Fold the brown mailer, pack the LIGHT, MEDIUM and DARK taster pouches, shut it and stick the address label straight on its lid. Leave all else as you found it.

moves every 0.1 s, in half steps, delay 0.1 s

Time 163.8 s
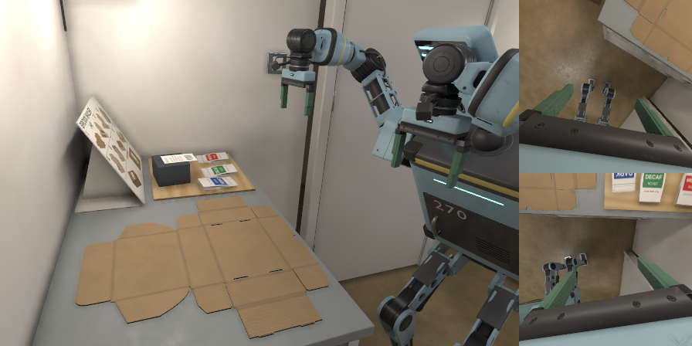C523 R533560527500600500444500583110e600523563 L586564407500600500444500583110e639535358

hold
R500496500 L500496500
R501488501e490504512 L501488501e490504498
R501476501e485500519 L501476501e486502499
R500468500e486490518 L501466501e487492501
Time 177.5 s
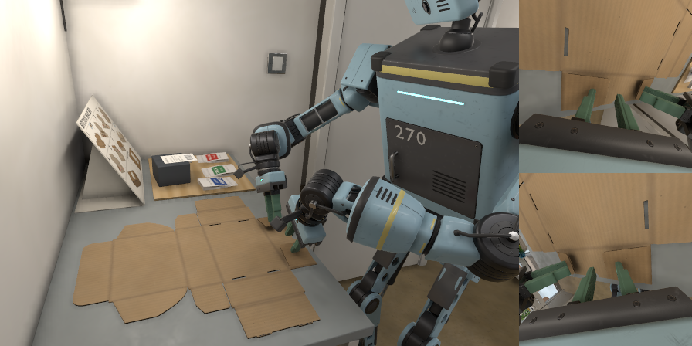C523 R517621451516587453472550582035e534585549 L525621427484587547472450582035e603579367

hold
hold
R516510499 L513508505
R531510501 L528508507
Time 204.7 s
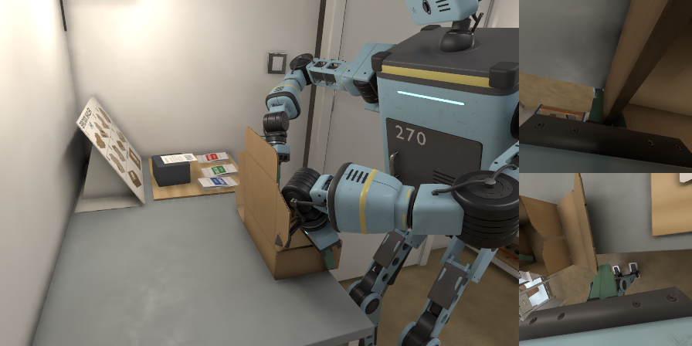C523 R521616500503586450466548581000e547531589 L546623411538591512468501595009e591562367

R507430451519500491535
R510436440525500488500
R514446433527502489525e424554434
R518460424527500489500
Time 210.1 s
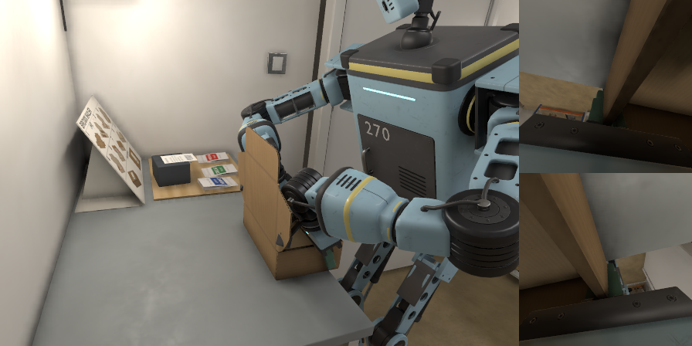C523 R529624467538592512469500595009e503570537 L547624411538592512468501595009e580563351

R519506485501496499500 L525508488 B506495493
R515508489 L517508492500500500500 B505496495
R512508492 L512508495 B503497497
L506508497
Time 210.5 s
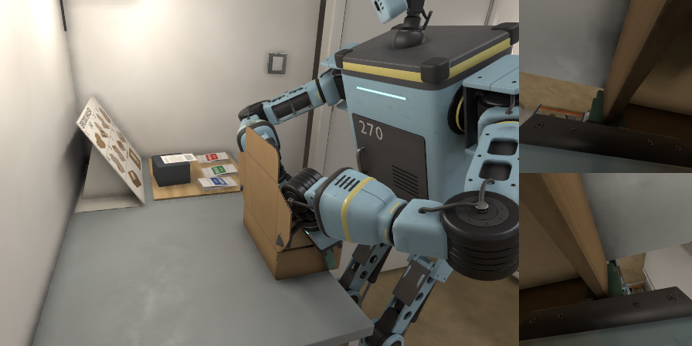C523 R529624467538592512469500595009e501571537 L547624411538592513468500595009e579563349

hold
hold
R482492501500500500500 L482494501500500500500
R464486503 L464486503
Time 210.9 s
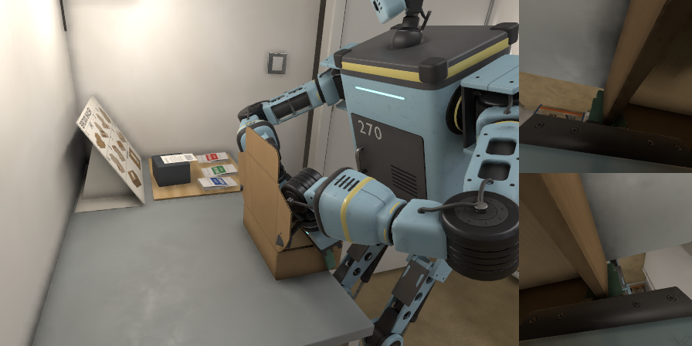C523 R529624467538592512469500595009e500571537 L547624411538592512468500595009e579563349

R446488506 L446488506
R437496508 L437496508
R429498508500500500500 L430498510
R423498508 L426500508
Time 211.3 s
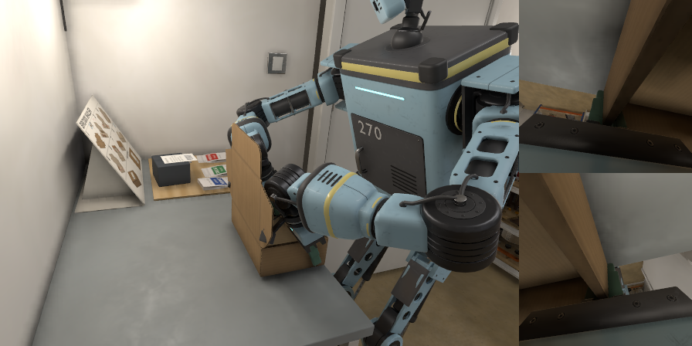C523 R519623468538592512469500595009e499568539 L536622412539591513468500595009e572562354

R422500509 L425502509
R422500509 L425500509499500501500
R427500509 L429500508
R434500508500500500500 L433502507499500501500
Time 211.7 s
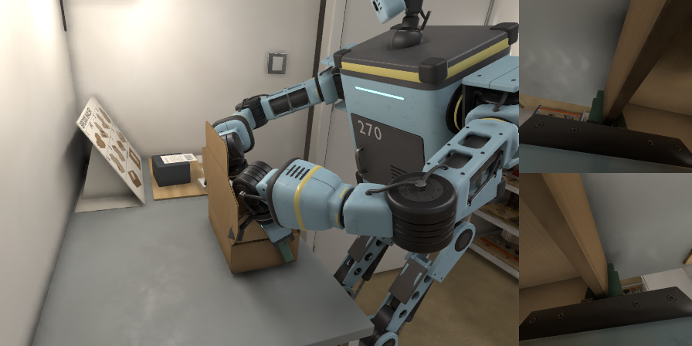C523 R502622470538592512468500595009e498565538 L520621414539591513467500595009e562561364

R446500506 L446502506
R457498504500500500521 L457500504499500501521
R477498502 L477500502
R493500501 L492500500
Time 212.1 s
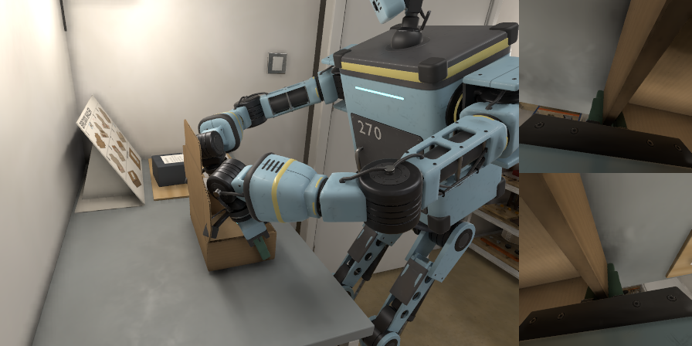C523 R489622471538592513467501595013e497563536 L508621415539591513467500594009e555560374

R500500500
L500500500
Le499494496
Re499494501
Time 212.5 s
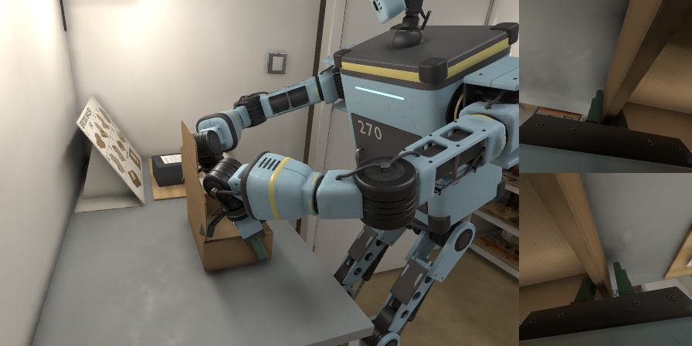C523 R488622471538592513468500595030e497563535 L507621415539591513467501595019e554560375

hold
R500496500500500503500 L500496500500500503500
R499478501497500514500 L497478500495500513500
R493452501492500524500 L493450498493500525500
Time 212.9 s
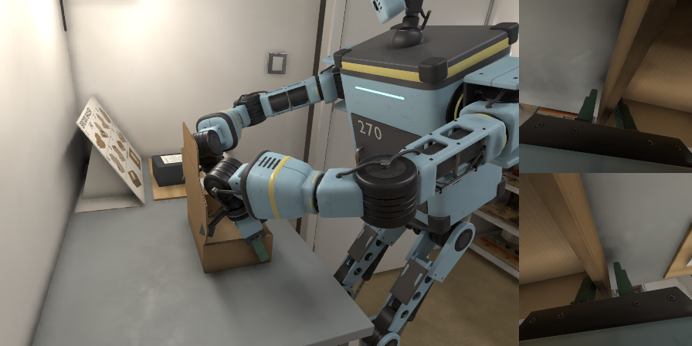C523 R488622471538592513468500595030e496562536 L507621415538592513467500595030e554559374

R491428502490500531500 L492424497491500532500
R490418507490500531500 L493418493490502531510
R478438523493500520500 L494438484495514521500
R460468545 L494468473500528508500
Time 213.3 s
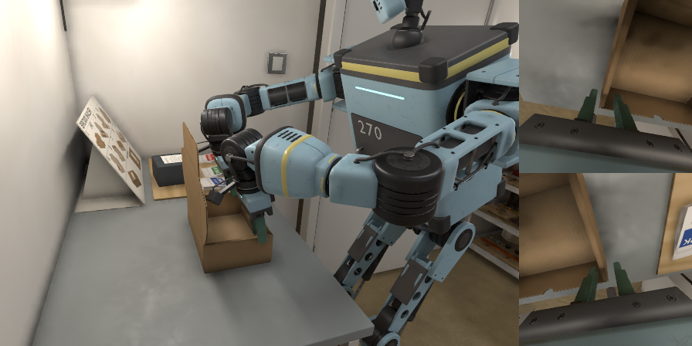C523 R487608472517598506468500595030e495555544 L505607414518598506468500595035e557551365

R440480571500500503500e506474554 L492478459503542503500
R426476591497500506540 L491474446504552504500e512474475
R427480604495498510540 L491470443504558504500e515470475
R431486609495498513540 L491468443504558504500
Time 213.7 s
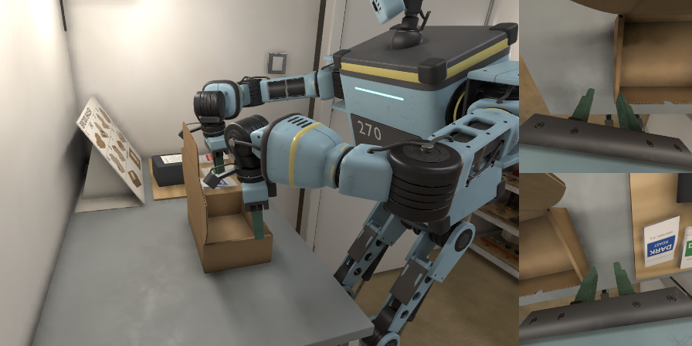C523 R474601486512599504468500595032e497549556 L504600406513599503497498600040e560547360

R433494610495498513540 L488472443504558504500
R431494612495500513537 L483470445504560504500
R433494610497500514500 L471468451503560506500
R434496612497498514500 L462468459503558506500
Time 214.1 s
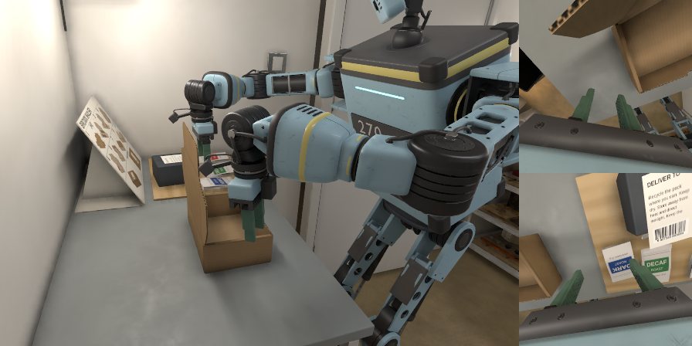C523 R459599510503600500466501594090e504546572 L501593394510599501540495591040e563542356

R434498612497498514500 L455472468504558504500
R433496610494498514500 L449474474504558504500
R433496610494500514500e523484531 L444474478503558506500
R433498610497500514500 L446476482503558506500
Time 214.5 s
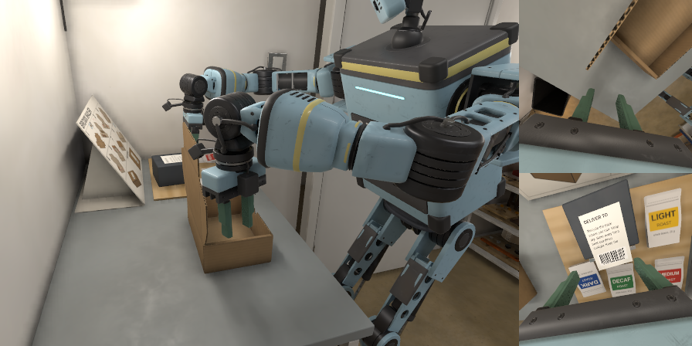C523 R444598534493600497465501594098e510544582 L492587386506600500575495566040e560538359

R433504610497498514500 L452478486503548506500
R436516605497498514500 L465486488503536503500
R448524585497500511500 L480492493501520501500
R463530561
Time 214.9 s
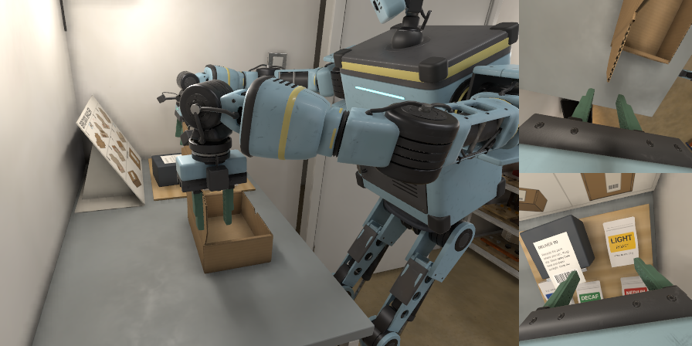C523 R429599557483598493464500593098e513542585 L482582382503600501594497535040e555535365

R480520529
hold
hold
hold
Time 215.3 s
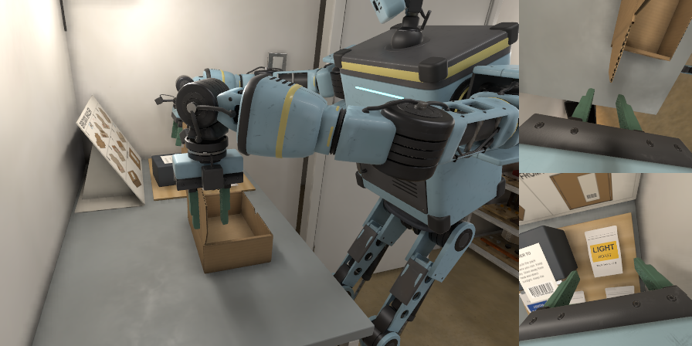C523 R424603566481598492464500593098e511544583 L481582382503600501595497532040e554534366

R499538499500502500500
R497574497500504500500
R496590496500506500500
R497582497501506501494e492526483
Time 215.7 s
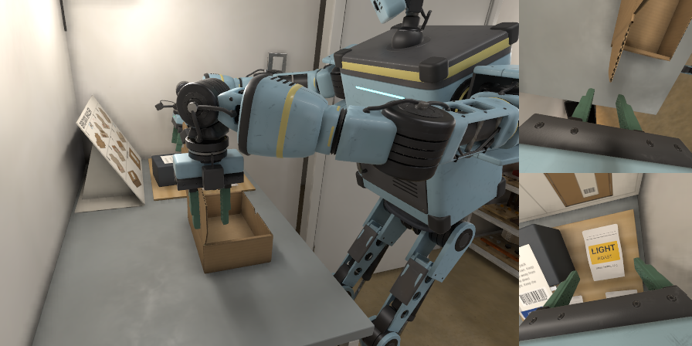C523 R424611565481598493466500594098e511547581 L481582382503600501595497532040e554534366

R499564499e492518485
R500540500 Le503494497
R500520500
hold
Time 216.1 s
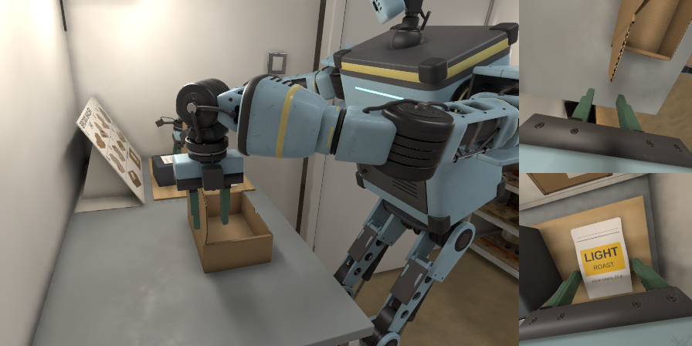C523 R424625565480598494468500595092e509552578 L481582382503600501595497532040e554534366

R500502500500500500500 L500502500500500500500
R500502500500500500469
hold
hold
